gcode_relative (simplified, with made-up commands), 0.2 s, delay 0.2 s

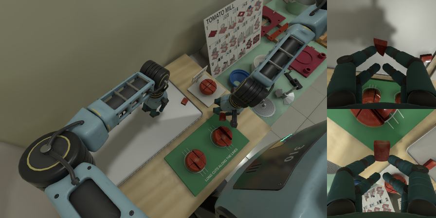R 290 -177 934, 16 -14 -98, 66 75 0, 20, tips 19 -18 131, 19 18 131, -19 10 129, -19 -10 129. L 444 59 949, 0 0 -100, 26 -97 0, 13, tips 18 13 131, 19 -16 132, -19 -10 130, -19 10 130. Base. Camera 198 206 1554, 34 -26 -90, -57 -82 2

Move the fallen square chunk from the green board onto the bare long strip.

T1 G91 G1 X-8.8 Y21.6 Z-5.1 A-0.1 B-0.2 C15.3 S5.1
T2 G91 G1 X0.0 Y0.0 Z0.0 A0.0 B0.0 C0.0 S0.0
